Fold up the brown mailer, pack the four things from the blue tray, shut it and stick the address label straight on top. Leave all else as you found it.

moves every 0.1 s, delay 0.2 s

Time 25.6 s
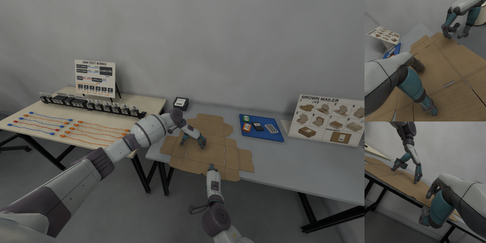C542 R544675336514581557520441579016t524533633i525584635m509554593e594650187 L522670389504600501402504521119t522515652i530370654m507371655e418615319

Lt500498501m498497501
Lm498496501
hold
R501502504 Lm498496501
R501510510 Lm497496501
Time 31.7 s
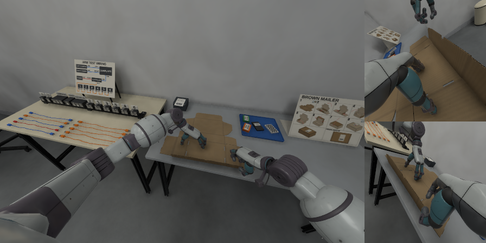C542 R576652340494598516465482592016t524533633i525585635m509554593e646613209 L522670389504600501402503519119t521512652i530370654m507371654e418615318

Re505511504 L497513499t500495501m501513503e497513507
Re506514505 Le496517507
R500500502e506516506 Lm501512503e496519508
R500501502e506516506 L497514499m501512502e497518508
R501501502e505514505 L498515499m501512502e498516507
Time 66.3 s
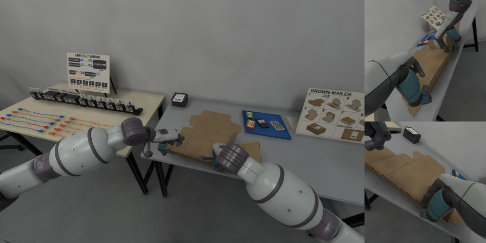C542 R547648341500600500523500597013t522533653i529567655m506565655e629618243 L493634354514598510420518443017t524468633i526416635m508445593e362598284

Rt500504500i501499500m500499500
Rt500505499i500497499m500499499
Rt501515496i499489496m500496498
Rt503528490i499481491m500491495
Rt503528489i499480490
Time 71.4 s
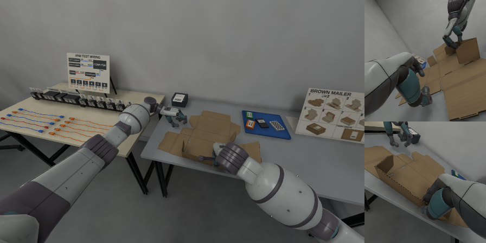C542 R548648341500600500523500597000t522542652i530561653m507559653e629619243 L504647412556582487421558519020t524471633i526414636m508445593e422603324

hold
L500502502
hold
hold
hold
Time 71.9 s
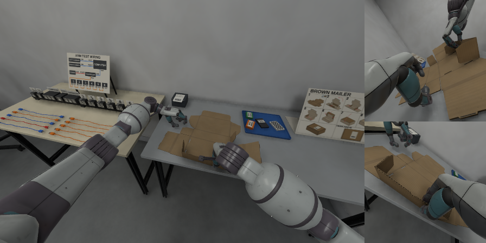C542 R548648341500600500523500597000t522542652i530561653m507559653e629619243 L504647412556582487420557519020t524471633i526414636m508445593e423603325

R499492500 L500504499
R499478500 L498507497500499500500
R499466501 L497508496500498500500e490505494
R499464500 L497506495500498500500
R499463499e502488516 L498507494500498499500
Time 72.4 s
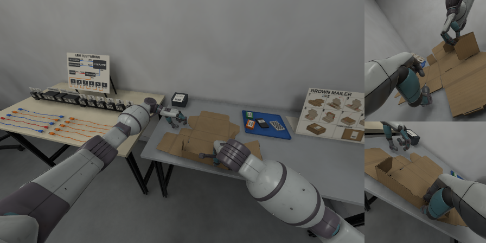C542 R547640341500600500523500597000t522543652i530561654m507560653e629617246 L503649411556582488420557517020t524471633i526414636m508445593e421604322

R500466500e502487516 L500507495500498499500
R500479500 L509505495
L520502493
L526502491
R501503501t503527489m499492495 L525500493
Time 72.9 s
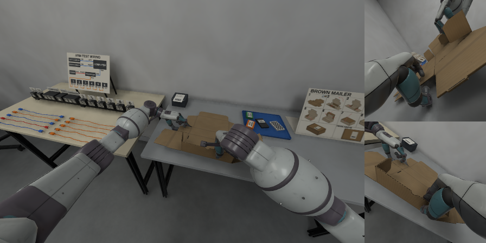C542 R547627341500600500523500597000t522543652i530561654m507560653e629613252 L508652408557582489420558516020t524471633i526414636m508445593e419608320

R500515500 L517500497500500501500
R500530500500500501500 L509500501
R500538500 L505499503501499501500
R500538500e501510484 L505500502501500502500
R499538499e500508486 L505500502
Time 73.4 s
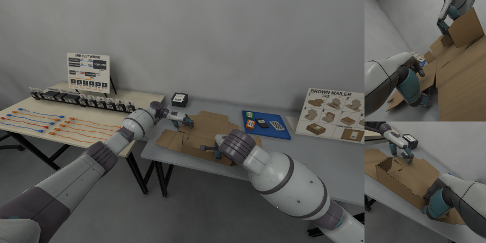C542 R547637341500600499523501597000t522543652i530561654m505560653e629616247 L515652407555583489419556515021t524471633i526414636m508445593e423609320

R500536499 L504500502500500502500
R500523499 L503499502
R501512499t503529488i499482491 Li499499499
hold
hold
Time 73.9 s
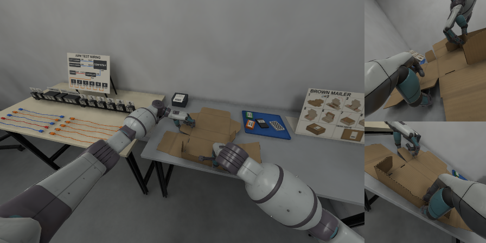C542 R547649341499600500523500597000t523542652i529559653m505558651e629619243 L517652408553584490418554516021t524471634i525413635m508445593e424608322

Lt500499499
hold
hold
L501500502500501500500
R502511500 L501499503500502500500t499499500
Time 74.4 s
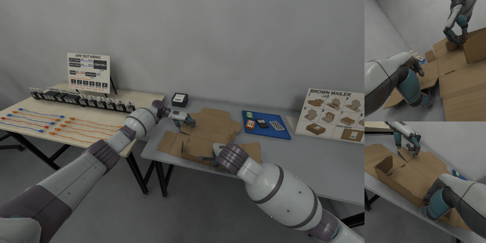C542 R547648341499600500523500597000t522542652i528559653m505558651e629619243 L517652408553584490418554516021t524471633i525413635m508445593e424608322

R502512499 L508493501501502504500
L517486497502501509500e495489507
L523483494502500512500e494487508
R502511500 L524487494502500513500e497488508
L524492494503500512500e502489508
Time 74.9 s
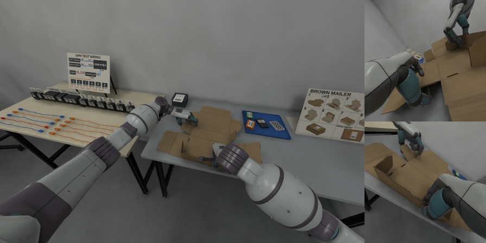C542 R547649341499600501523500597000t522541652i528559653m505558651e629619243 L522647407544589491413545519021t523471633i525413635m508445593e424604324

L525495494503500512500e506489509
L528499492502500512500t502498499m500501499
L529505490502500512500t504497498
L529509490501500508500t506496498
L528512490500500504500t507494497
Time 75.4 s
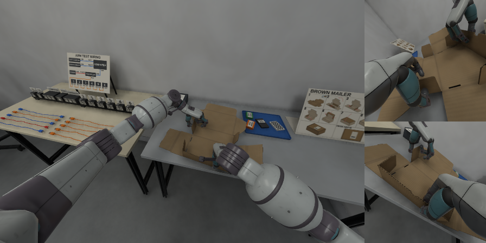C542 R547649341499600500523500597000t522541652i528559652m506556650e629619243 L534645404520598496405521521025t519474635i525413635m508444593e428598329

L525517490t508493496m500502500
L522519491t509492495m500503500
L514517493t509490495
Lt508488495
L496504497t508487494m500506498
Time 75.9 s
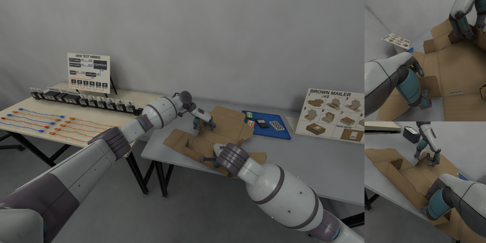C542 R548649341499600500523501597000t523540652i528559653m506554650e629619243 L543649402516599497404516523029t523477635i525413635m508442594e436598331

L481490502t507485494m500507498
L464486509t506485494m500506499e467497496
L453488514m501504498e466494496
L455485515t501492496m501503497e470492497
L462478513t499495498
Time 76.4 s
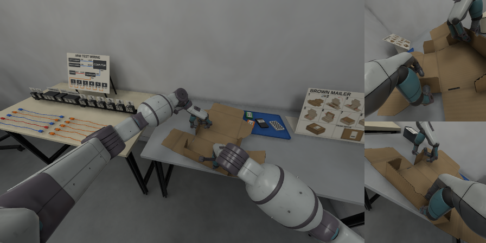C542 R547649341499600500523501597000t523541652i528559652m506555650e629619243 L530644404517598496404518522016t529467630i525413635m508448594e427596330

L463480504499497497500t498498499m500501499
L458487494499495493500t498500501m500500499
L453495487499495491500t497504503m500498500
L451497485499495490500t497507504m500497501
L453501484498495490500e452510468
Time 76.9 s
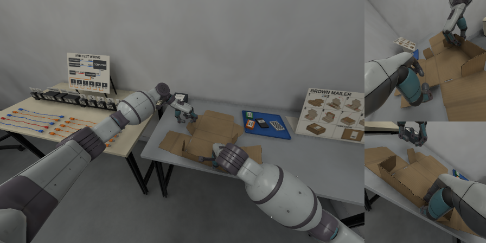C542 R547649341499600500523500597000t523541652i528559652m506555650e629619243 L509635404526596497405526517013t527465630i525413635m509449592e407596323

L455506482498495490500e455509466
L457510481498495490500m500499500e459511464
L458514479498495490500e463512462
L459518478498495490500e466512461
L461517479498496491500t500501500
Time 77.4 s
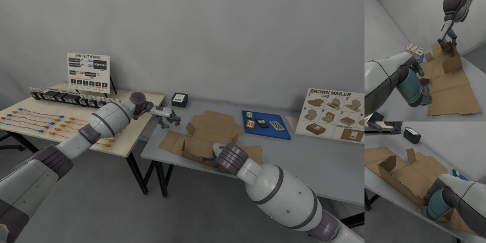C542 R547649341499600500523500597000t523541652i528559652m506555650e629619243 L486637394543590498410543507020t524470633i525413635m509446593e384602305

L467516482498496492500
L473513486499497493500
L484509492499498496500
L494505498
hold
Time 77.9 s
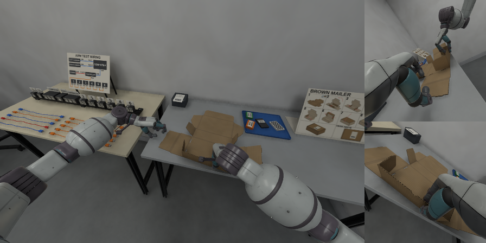C542 R547649341499600500523500597000t523541652i528559652m506555650e629619243 L470643386555584500416555500021t524471633i525413635m509446593e372606290

hold
L514499516500504500500
R501509501 L527496531500507500500
L536495540499508500500e548499548
L535496541500508501500
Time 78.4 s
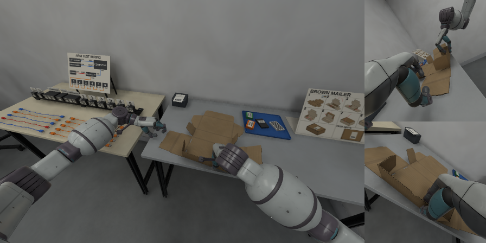C542 R547649341500600500523500597000t523540652i528559652m506555650e629619243 L475642392555583498417555505021t524471633i525413635m509446593e380607297

L534495540500508501500
L533494538500508501500
L535494537500507501500
L537496534501507501500
L542500520501507502500e550481530
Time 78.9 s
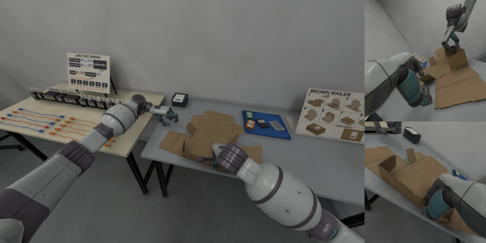C542 R547649341499600500523500597000t523540652i528559652m506555650e629619243 L493639411554583489419556516021t524471633i525413635m509446593e409601321

L545504504501506502500e536490516
L545510492e523504503
L542515487e515513496
L534522487e512515494
L527523490e510513495
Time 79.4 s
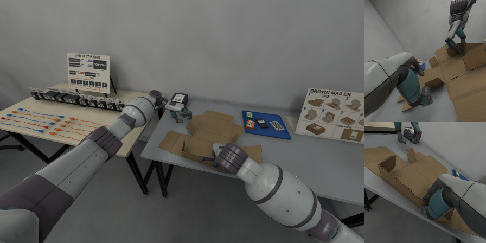C542 R547649341499600500523500597000t523540652i528559652m506555650e629619243 L518642411552584485419554524021t524471633i525413635m509446593e428599329

L526508492501499505500
L529494490503500510500
L529488490504500512500
L527494490504500512500
L527500491503500512500
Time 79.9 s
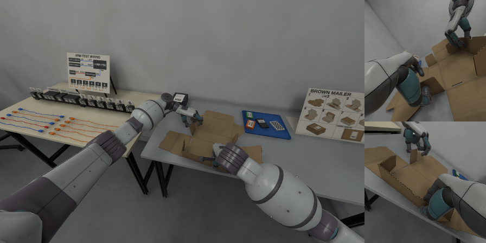C542 R547649341499600500523500597000t523540652i528559652m506555650e629619243 L530644406542590488413543525021t524471633i525413635m509446593e431600328

L527505491503500512500
L527510491503500512500t499499500e511492507
L525514492504500511500e513492506
L522518492502500507500e514499502
L518519494501500503500
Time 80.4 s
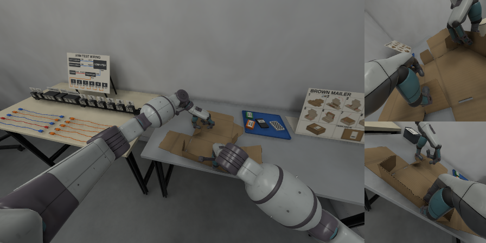C542 R547649341499600500523500597000t523540652i528559652m506555650e629619243 L544648400520598495406520527021t524471633i525413635m509446593e436597331

L510515497
L502503501
L488487506t501500500
L474476511
L461478517
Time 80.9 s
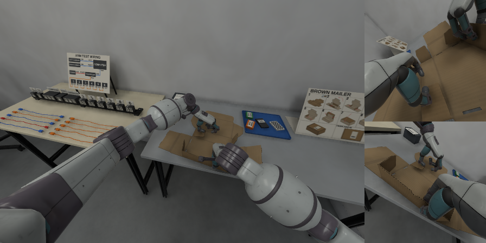C542 R547649341499600500523500597000t523540652i528559652m506555650e628619243 L545650399518598495406519527020t524470633i525413635m509446593e438597331

L455487519
L458485518e478488503
L463478514499500499500e477486503
L459480504498498496500
L450489493498495492500
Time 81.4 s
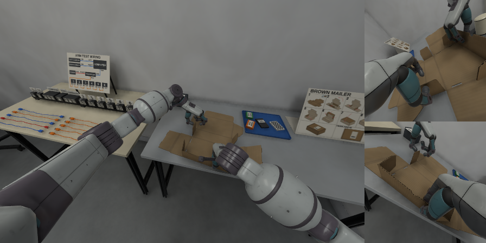C542 R547649341499600500523500597000t523540652i528559652m506555650e629619243 L523637408520598495406520527021t524470633i525413635m509446593e425591332

L443497486498494489500
L443500483497494488500e442516466
L446506481497494488500e446515463
L448512480497494488500e451515460
L449518478497494488500
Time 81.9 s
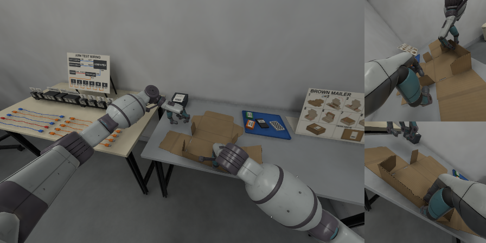C542 R547649341499600500523500597000t523540652i528559652m506555650e629619243 L495635400539592495409539516021t524470633i525413635m509446593e397598318

L451520478497494489500
L459519480497495490500
L468515485498496492500
L482510492
hold
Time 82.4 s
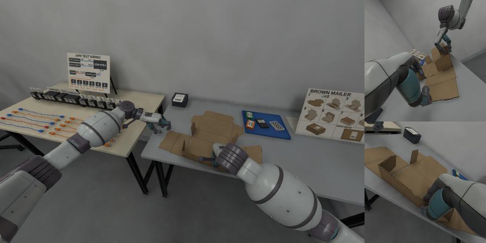C542 R547649341499600500523500597000t523540652i528559652m506555650e629619243 L475642390553584497416554507021t524471633i525413635m509446593e378605298

hold
hold
hold
hold
R501492500 L498510496499499500500
R501476500 L496519491499497500500e491503487
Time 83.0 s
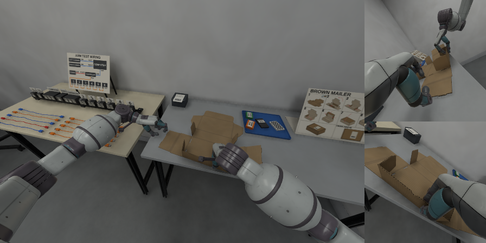C542 R547649341499600500523500597000t523540652i528559652m506555650e629619243 L473643390554584497416554506021t524471633i525413635m509446593e377605297

R500463501 L495523487500496500500
R500462500e502487517 L496519486501497500500
R500475499 L508512487500498500500
R500493500 L520505490
R500516500 L527502491
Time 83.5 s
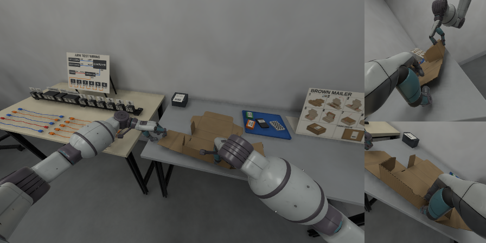C542 R547635341499600500523500597000t523541652i528559653m505556651e630615248 L472651384554584499416554502021t524471633i525413635m509446593e374607290

R500531501 L526501492
R500539500 L516500494
R500536499e499508486 L507498498
R500523499e501504492 L507486505500500502500e500491510
R500509499 L515474509500500506500e500483519
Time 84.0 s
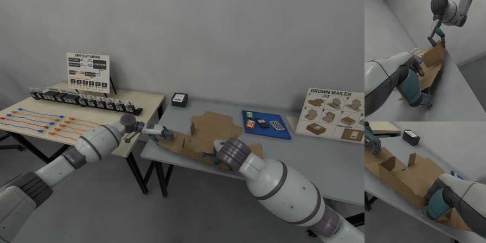C542 R547648341500600499523501597000t523541652i528559653m505556651e628619243 L483652380554584499416554502021t524471633i525413635m509446593e376610290

L520466506500500510500e498477522
R500507500 L525465498500500513500t499500500e498474522
L528466493501500514500e500474523
L532469490501500514500
L537475489500500514500
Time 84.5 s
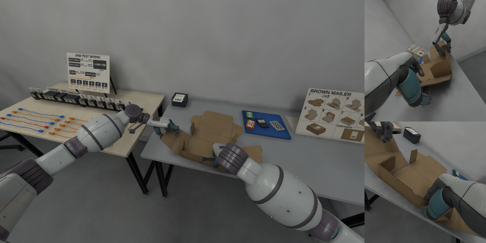C542 R547649341500600500523500597000t523541652i528559653m505556651e629619243 L492638381540592499408540502021t524471633i525413635m509446593e376598301

L540479489500500514500
L540486488500500512500
L540491488500500510500t500499499
L538497488500500509500e528495523
L535500490500500507500t501499499
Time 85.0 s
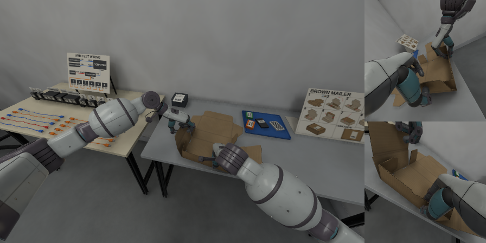C542 R547649341499600500523500597000t523541652i528559653m505556651e629619243 L510627375517599500401517502021t524471634i525413635m509446593e387592315

L522501494500500504500
L508498499t502497498
L492480504t502496497m499502499
Rt501524492i500487494m501497499 L483462507499501499500t501497499
Rt500508498i500496498m500499500 L494469505500506501500m499500500
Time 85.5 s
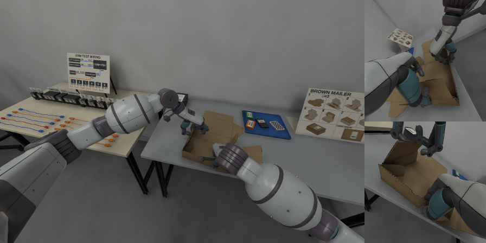C542 R547649341499600500523500597000t523541652i528559653m505556651e629619243 L521625371508600500400508502022t524471633i525413635m509445593e394590320

Rt500499500i501500500m499500500 L512490500500511503500m500499500
Ri502501500m500500499 L523503497500514504500t500501501
Rt501500500m500501500 L524503498500514504500m501500500
Ri500501500m500502500 L523502497500514504500
Rt500499499i500503500m500504500 L521501496500514504500e530493515
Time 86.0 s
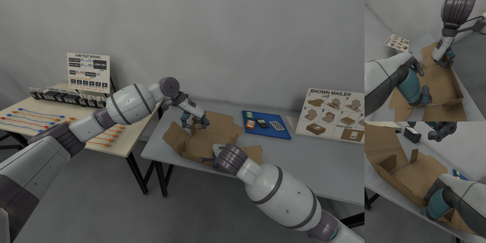C542 R547650341499600499523501597000t523538653i528561653m505557651e628619242 L524616371504600500402504520020t524470633i525413635m508445593e402586326

Rt499495500i500512501m499510502 L513501497501509503500e518494510
Rt499491500i501523502m500516502 L505500499
Rt499489500i501519501m500516502
Rt499493501i501511501m501516502
Rt499498501m501511502
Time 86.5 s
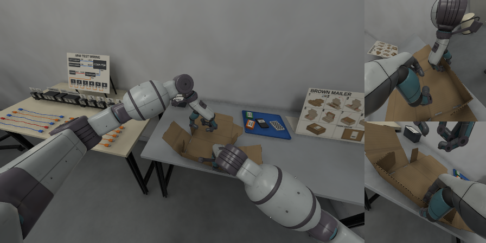C542 R547650341500600500523500597027t522530653i529581654m505573653e628619242 L530616370500600500406500533020t524470633i525413635m509446593e410585330

Rt500502500
Rt500503500i501500500
Rt500503500 L500501499
Rt500503500
hold
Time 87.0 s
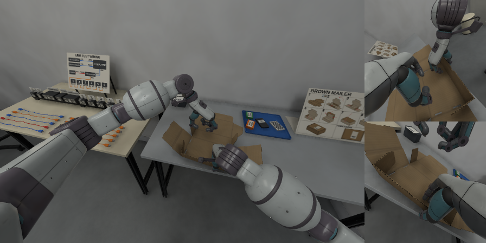C542 R547650341500600500523500597034t522529653i530584655m506584654e628619242 L530616370500600500406500533020t524470633i525413635m509446593e410585330

Rt500502500
hold
Rt499502500 Lt500501501i500499503m500500501
Lt500508510i499490512m499499514
Lt500523519i501474519m498485539
Lt501532518i502467515m497449556
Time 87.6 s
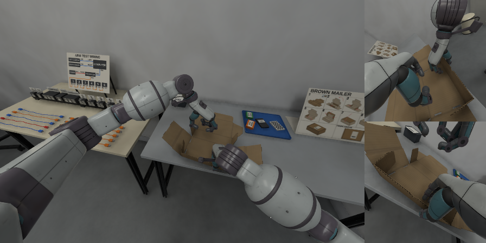C542 R547650341500600500523500597031t521532653i530584655m506584655e629619242 L530616370500600500406500533022t524471634i525411637m509446594e410585330

Lt500534508i505474506m498435545
Lt497521500i505488500m499448519
Li503494498m500473501
Rt500499500 Lm500486499
Lt499501500
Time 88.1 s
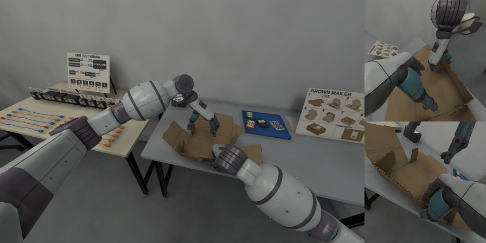C542 R547650341500600500523500597031t521533653i530584655m506584655e629619242 L530616370500600500406500533114t523512652i529374655m505381655e410585330

Lt499496501i500501500m500501500
R501487498t501498500i500502500m500502500 Lt499492501i500508501m500508500
R502466495 Lt500489501i500509501m500511500
R504456496500495500500t500499500 Lt500490501i500507501m500506501
R505462498499489502500e517478506 Li500506500m500505500
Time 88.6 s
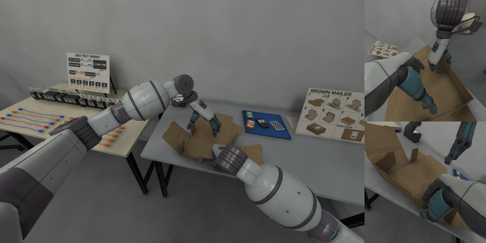C542 R547647340499600500523500597034t521531653i530585655m506585655e629618243 L530616369500600500406500533111t521509653i530376654m506377654e410585330

R509471502498484503500 L500500500t500502500i500504501m500501500
R513476507497482504500 Lt500492501i500511501m500506500
R518482512497481504500 Lt500503499i500501500m500501500
R521488516498481504500
R522494518498481504500 Lt500505498
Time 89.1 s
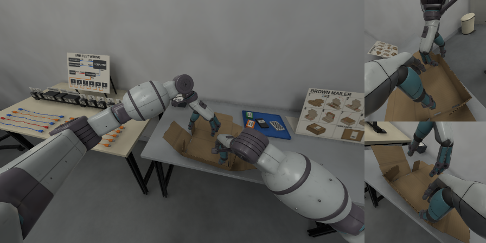C542 R551630341496600497499503600035t521530653i530586655m506586655e639606244 L530616370500600500406500533091t521498655i530388655m506385655e410585330

R522497520498481505500 Lt500500499
R523499521498482505500 Lt500497500
R523500521498482505500 Lt500491501i500507501m500504500
R523501521499482504500 L505512499t501480502i500514501m500508500
R523501521499481504500 L513530497500501500500t500501500i500499500m501500500
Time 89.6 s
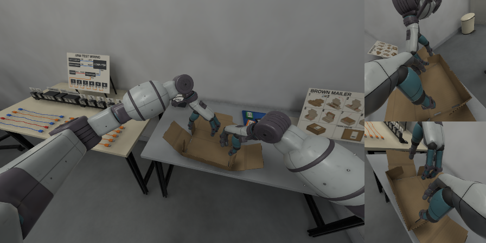C542 R564627351491599490462506592035t521530653i530586655m506586655e646598244 L530616370500600500406500533093t521499654i530386655m506385654e410585330

R523501521498482504500 L518544495499502500500t500507499i500493499m500496500
R522500521498482504500 L518547496500503500500
R521501522498482504500 L514547497t500504499
R519502523498482504500 L508547497500502500500e509517493
R517502524498482504500 L504542498e505514494
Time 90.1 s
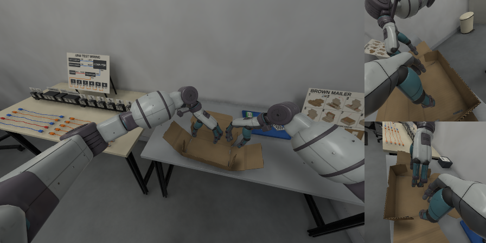C542 R574628360489598484436505576035t521530653i530586655m506586655e644594251 L537634368500600500407500536094t521499654i530385655m506384654e417594328

R515502525499482503500 L501535500
R514504526498482503500 L500526500501500499500
R512504527498482503500e476487540 L499518500
R510505528499484502500 L500513500
R511504529499487501500 L500511500
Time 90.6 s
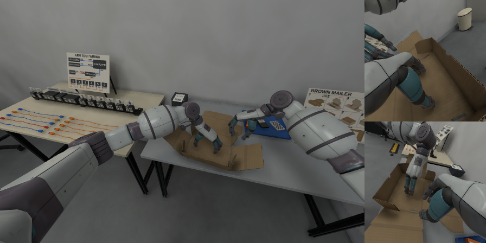C542 R583629374488596476412501548035t521530653i530586655m506586655e634591269 L539653367500600500407500537094t521499653i530385655m506384654e419600325

R508505522499492500500 L499512500500500501500
R504503512
hold
Lm499499502
hold
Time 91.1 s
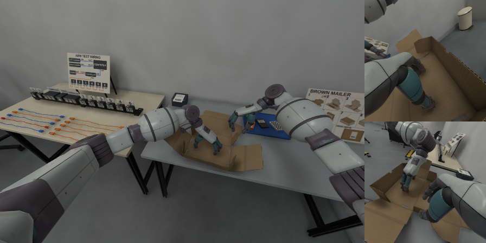C542 R587631383489596474407500536035t521530653i530586655m506586655e626587282 L539654368501600500407501537095t521500653i530384655m506385653e420601325

Lm499498502
R500501503
hold
R501501503 Lm499497502
Lt500499500
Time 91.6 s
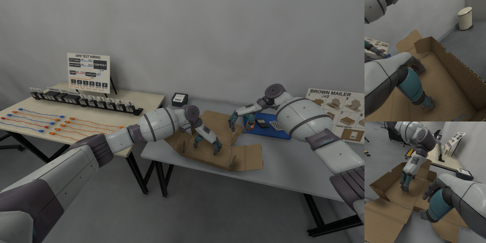C542 R587631383490596474407500537035t521530653i530586655m506586655e626587282 L539654368502600500407501537095t521500653i530385655m506385654e420601325

hold
R500502502 L499512500
R500505502
R498517500 Lm498496502
R497528498500499500500
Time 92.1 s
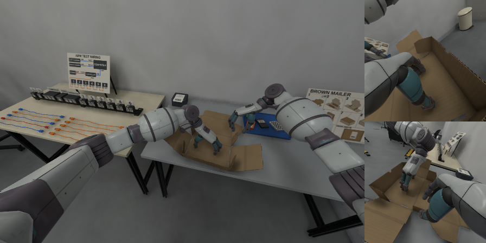C542 R587631384490596474407500537035t521530653i530586655m506586655e625587282 L539654368502600500407502537095t521500653i530385655m506385654e420601325

R496535497
R496532497500499500500 Lt501498500m499495501
R497520499
R500507501
Lm499495501
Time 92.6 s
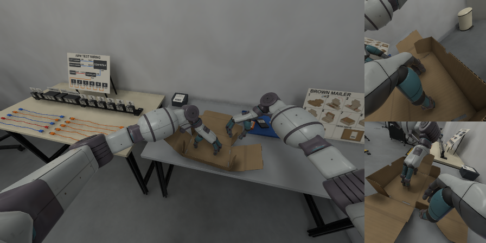C542 R585645382490596474406500535035t521530653i530586655m506586655e623593280 L539654368502600500407502537095t521500653i530385655m506385654e419601325

Rt500503500i500498500m500498500
Rt500506500i500495500m500495500 Lm498495501
Rm500495500 Lt501498501
Rt500505500i500495500m500495500 Lm498494501
Rt500504500i500495500m500495500
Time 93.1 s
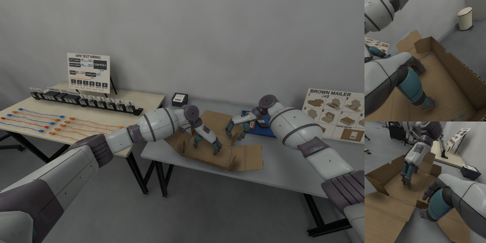C542 R585645382490596474407500535025t521536653i530581655m506581655e623593280 L539654368502600500407502538094t521500653i530385655m506385654e420601325

Rt500504500i500495500m500495500
Rt500504500i500495500m500495500
Rt500504500i500495500m500495500
Rt500504500i500495500m500495500 Lt501499500
Rt500505500i500494500m500495500
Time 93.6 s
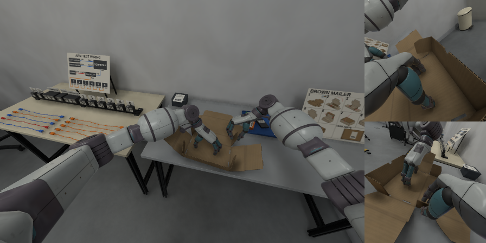C542 R585645382490596474407500535013t522541653i530574655m506574655e623593280 L539654368502600500407501538094t521499653i530385655m506385654e420601325

Rt500505500i500494500m500495500
Rt500505500i500494500m500494500 Lm499494502
Rt500505500i500495500m500495500 Lm499493502
Rt500504499i500497499m500499499
Rt501510496i499494497m500498498
